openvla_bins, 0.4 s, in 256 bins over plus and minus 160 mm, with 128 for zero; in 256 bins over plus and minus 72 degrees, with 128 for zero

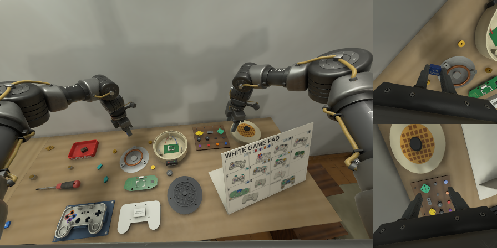R 235 2 742, 2 66 76, 12 75 -65, 64. L -315 42 761, 1 65 76, 65 57 -50, 27. Base. Camera 700, -2 -65 -76

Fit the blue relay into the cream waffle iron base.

128 128 128 128 128 128 149 186 137 119 129 174 182 0 128 128 128
